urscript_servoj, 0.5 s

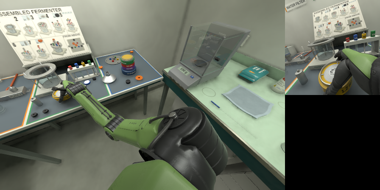R joints 40 -8 72 -47 49, 774 -45 53, 52 57 -64, 82 -56 16, 96, tips 10 -15 121, 21 116 118, 3 105 123, -14 102 120. Torso joints 625. Base. Camera 101 -59 517, 42 -50 -75, -76 -65 0
servoj([0.7044, -0.1360, 1.2509, -0.8161, 0.8631])
rq_move(0)
set_thumb([0.010, -0.015, 0.121])
set_index([0.021, 0.116, 0.118])
set_middle([0.003, 0.105, 0.123])
set_ring([-0.014, 0.102, 0.120])
set_torso([0.625])
set_base([0.000, 0.000, 0.0000])

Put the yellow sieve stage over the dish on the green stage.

servoj([0.7748, 0.0125, 1.3713, -0.9958, 0.9928])
set_thumb([0.006, -0.007, 0.122])
set_middle([0.004, 0.097, 0.123])
set_ring([-0.012, 0.088, 0.121])
set_base([0.000, 0.000, 0.0001])
